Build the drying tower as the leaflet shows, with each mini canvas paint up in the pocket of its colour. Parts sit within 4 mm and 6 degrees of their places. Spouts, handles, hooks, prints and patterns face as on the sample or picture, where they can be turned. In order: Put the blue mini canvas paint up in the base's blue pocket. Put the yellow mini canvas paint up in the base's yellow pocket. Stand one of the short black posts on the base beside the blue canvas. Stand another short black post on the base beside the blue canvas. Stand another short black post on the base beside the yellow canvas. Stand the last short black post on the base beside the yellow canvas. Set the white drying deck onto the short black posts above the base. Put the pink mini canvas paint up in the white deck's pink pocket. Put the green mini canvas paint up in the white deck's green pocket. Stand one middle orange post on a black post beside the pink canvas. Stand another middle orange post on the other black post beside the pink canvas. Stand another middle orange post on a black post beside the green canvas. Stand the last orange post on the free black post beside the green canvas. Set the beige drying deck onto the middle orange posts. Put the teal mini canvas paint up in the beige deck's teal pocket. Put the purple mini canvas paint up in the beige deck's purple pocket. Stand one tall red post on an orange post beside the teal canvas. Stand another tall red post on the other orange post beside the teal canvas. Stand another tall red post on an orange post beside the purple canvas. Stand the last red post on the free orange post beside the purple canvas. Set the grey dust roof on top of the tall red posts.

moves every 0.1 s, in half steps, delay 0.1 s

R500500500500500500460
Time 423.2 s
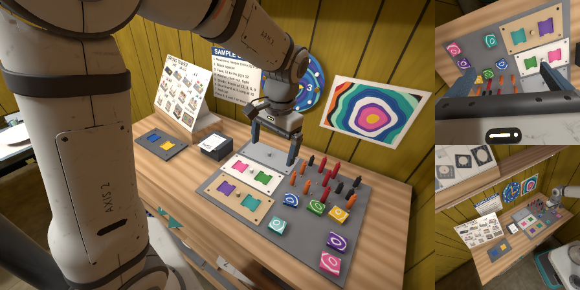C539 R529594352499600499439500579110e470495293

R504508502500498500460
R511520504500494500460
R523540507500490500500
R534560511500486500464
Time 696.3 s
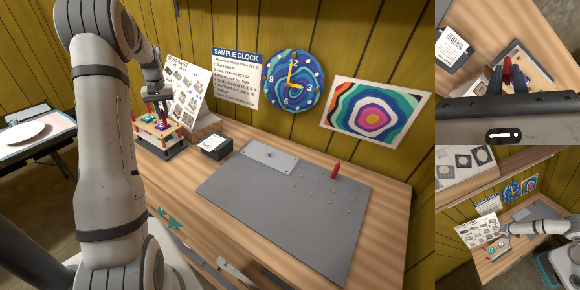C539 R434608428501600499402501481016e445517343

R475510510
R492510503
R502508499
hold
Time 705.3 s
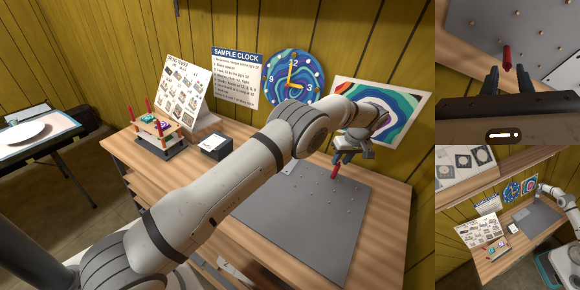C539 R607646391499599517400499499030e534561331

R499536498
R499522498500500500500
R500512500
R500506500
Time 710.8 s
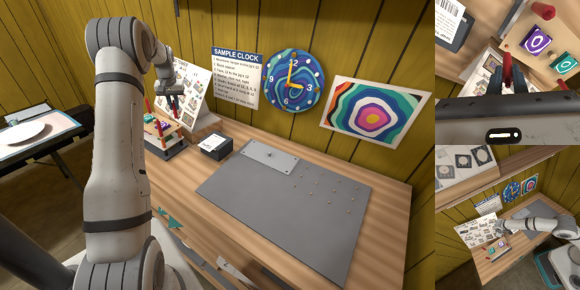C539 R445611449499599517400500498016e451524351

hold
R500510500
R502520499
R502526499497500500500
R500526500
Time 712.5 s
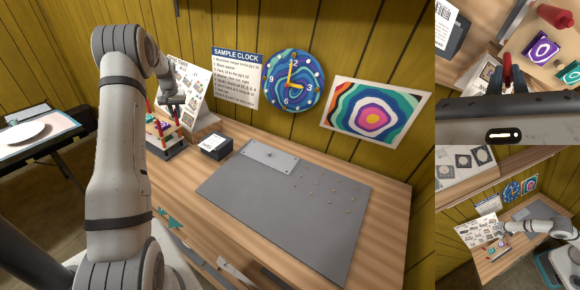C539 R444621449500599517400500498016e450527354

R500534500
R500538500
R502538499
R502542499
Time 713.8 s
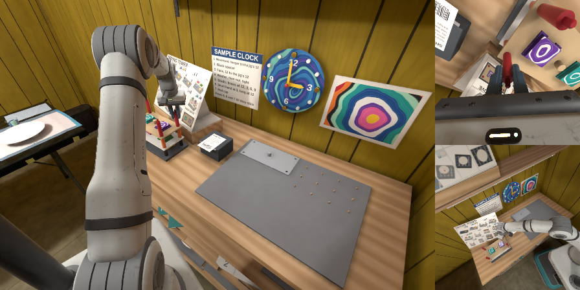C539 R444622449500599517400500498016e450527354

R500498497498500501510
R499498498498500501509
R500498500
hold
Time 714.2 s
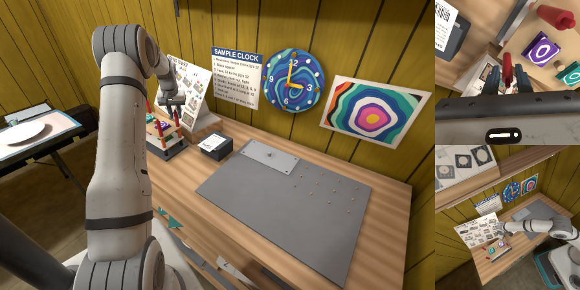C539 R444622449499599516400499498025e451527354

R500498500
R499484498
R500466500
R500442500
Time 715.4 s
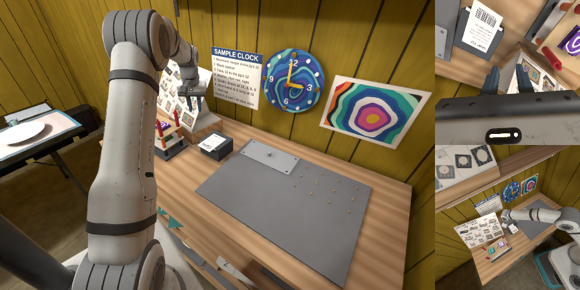C539 R473613442501599513401500513028e463521348

R598536476496518501500
R598536476494518499500
R597538477494520499500
R597538477496520501500
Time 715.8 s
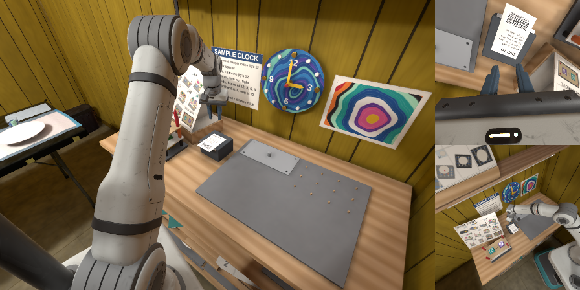C539 R494621437502600509404500527028e473524349

R597538477496518501500
R597538477496518501500
R595540478496520501500
R595540478496520501500
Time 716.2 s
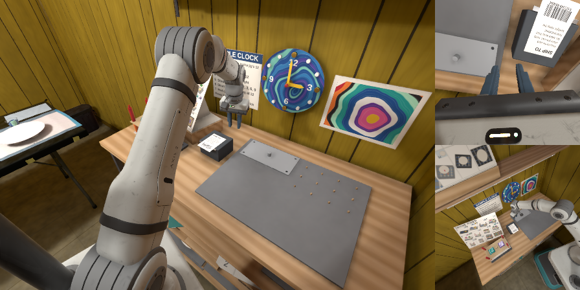C539 R515629433502600505409500541028e484530351

R594540477496518501500
R594542477496518501500
R592544478497518502500
R583542480497518502500
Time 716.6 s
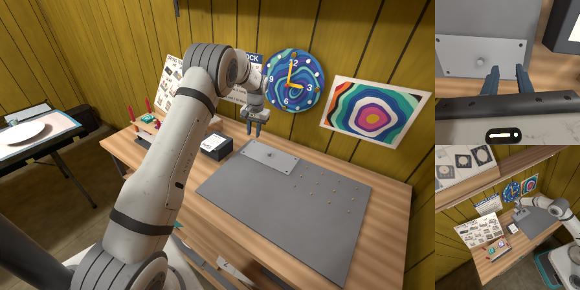C539 R535638428501600502415500553028e495539353

R570538483496516501500
R554532488497512500500
R541528491498508501500
R525520493500506500500
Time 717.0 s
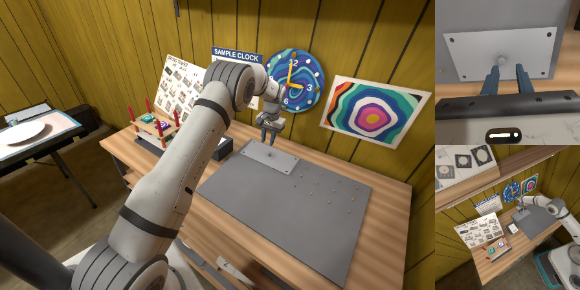C539 R547646425499600499420500560028e503547354

R512514496500504500500
R503506500
hold
R500502500
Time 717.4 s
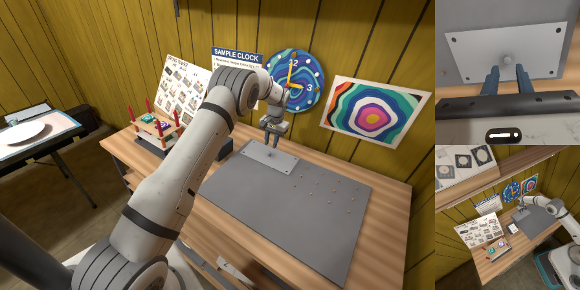C539 R549648425499600499421500562028e504549354

hold
hold
hold
R500514500
R500530497
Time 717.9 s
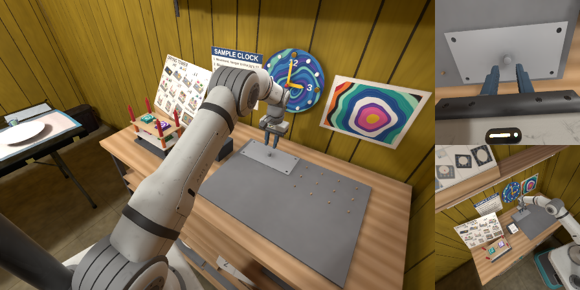C539 R549649425499600499421500562028e504550354

R500544497
R500546500
R500540500
R500532500
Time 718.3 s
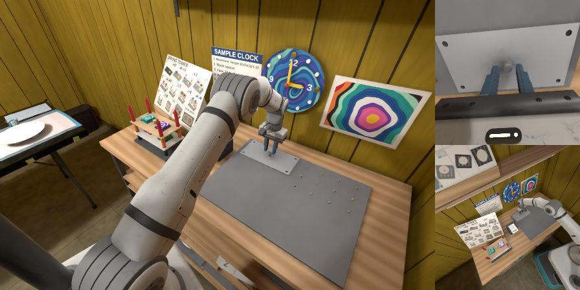C539 R549658424499600499421500562028e505554356

R500520500
R500512500
R500504500
hold
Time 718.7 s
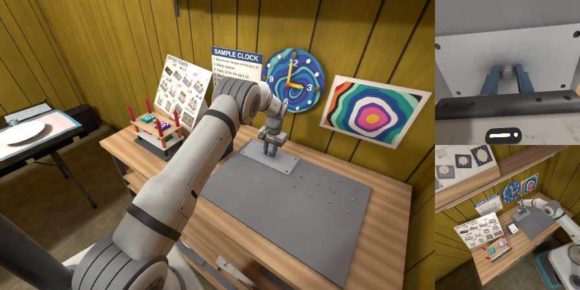C539 R549661424499600499421500562028e506556357

hold
R500500500500500500472
hold
hold
hold
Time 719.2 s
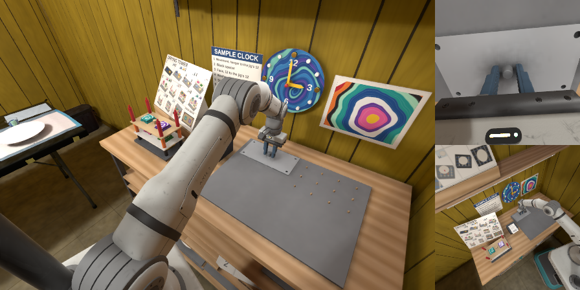C539 R549662424499600499421500562020e506556357

hold
hold
hold
hold
R500482500
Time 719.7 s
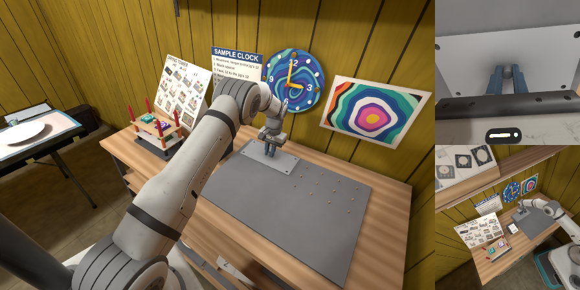C539 R549662424499600499421500562016e506556357

R498464501
R497438500
R493420498
R487402500
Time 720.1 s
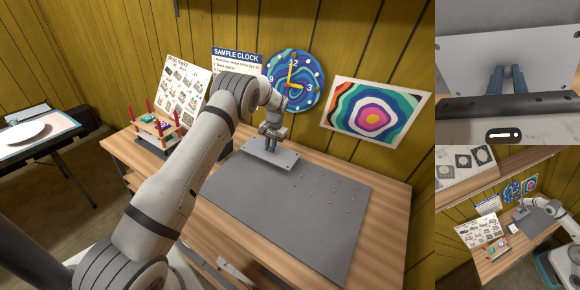C539 R549650424500600500421500562016e504549354

R479396499
R468398498
R458402498
R443410499
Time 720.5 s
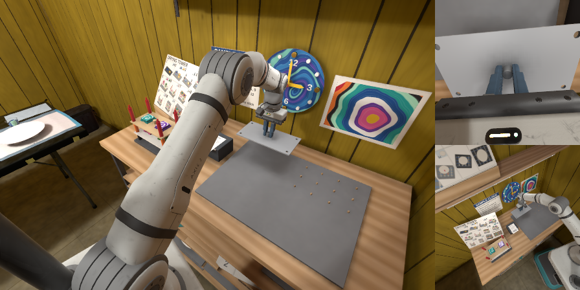C539 R542628424500600500421500562016e498537350

R430418499
R416432497
R408446499
R402460499
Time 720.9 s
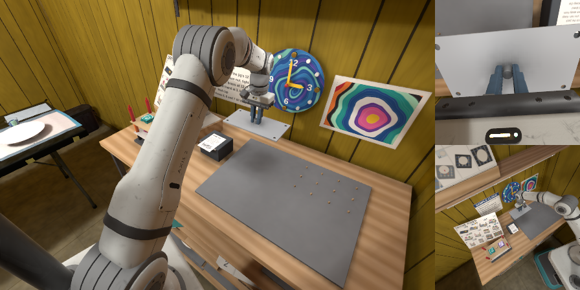C539 R525613424500600499421500562016e487525345

R398470499
R395478499
R393482503
R394484508
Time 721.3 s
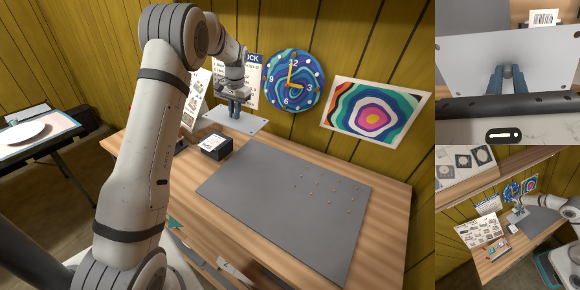C539 R503608424500600499421500562016e476518341

R393484510
R394484515
R395482519
R397482525
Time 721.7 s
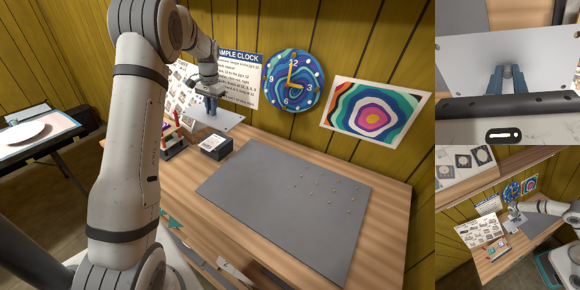C539 R480605427500600499421501562016e466515341

R398484529
R399484534
R399484537
R400484541
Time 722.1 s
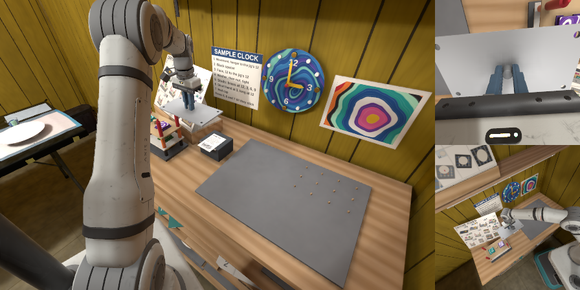C539 R459601434500600499421501562016e457518345

R404484546501502502500
R405486547
R406488549
R404492550
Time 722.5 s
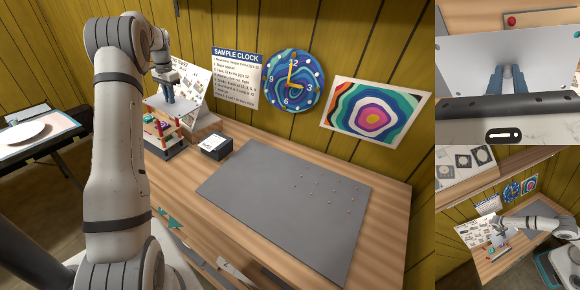C539 R438598444500600499422500563016e448526353

R406496549
R415504544
R427514537
R451526526
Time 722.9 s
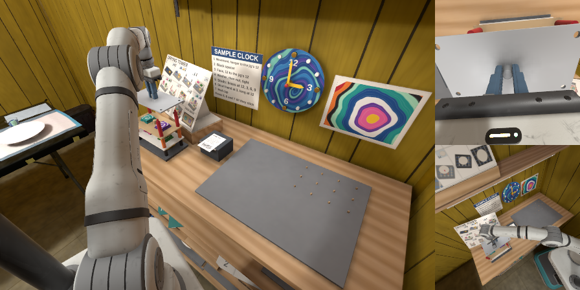C539 R420599453500600499422500563016e438541363

R471534515
R489528506
R496516501
R500508500
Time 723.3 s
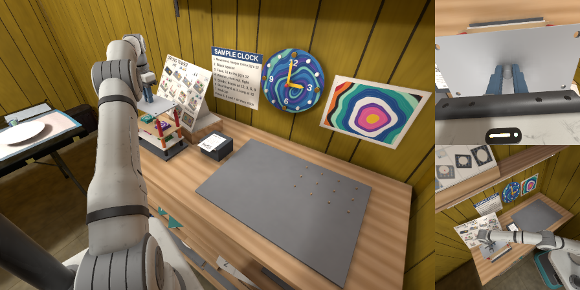C539 R416605456500600499422500563016e436546365

hold
R500502500
hold
hold
